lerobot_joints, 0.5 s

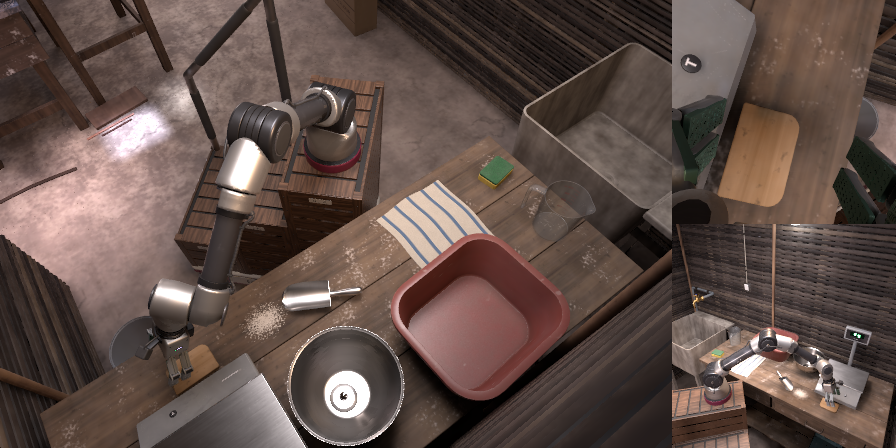R joints 101 47 78 -20 37 -133, 4 -809 98, -26 -28 -92, -72 70 -1, 102. Camera 506 -1032 1233, -13 49 -86, 98 18 -5
{"j1.pos": 100.8, "j2.pos": 46.9, "j3.pos": 77.9, "j4.pos": -19.7, "j5.pos": 37.4, "j6.pos": -132.7, "grip.pos": 91}

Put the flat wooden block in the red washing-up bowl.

{"j1.pos": 100.4, "j2.pos": 50.0, "j3.pos": 82.6, "j4.pos": -24.8, "j5.pos": 30.6, "j6.pos": -125.5, "grip.pos": 96}
